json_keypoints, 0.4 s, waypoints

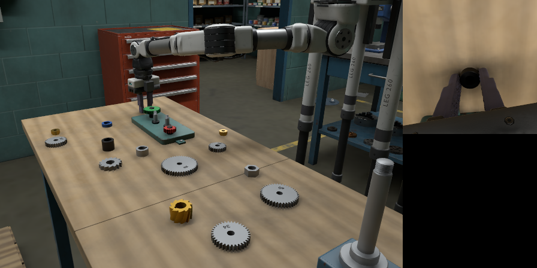R 675 -462 15, 0 1 -100, -99 -13 0, 27. Base. Camera 1177 698 416, -51 -78 -38, -84 55 0
{"arm": {"points": [675.7, -463.4, 134.9, 698.4, -459.1, 14.9, 652.3, -465.2, 15.0]}, "base": [0.0, 0.0, 0.000]}

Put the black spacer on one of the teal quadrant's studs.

{"arm": {"points": [675.7, -463.4, 142.8, 685.8, -460.8, 22.8, 664.9, -463.6, 22.8]}}
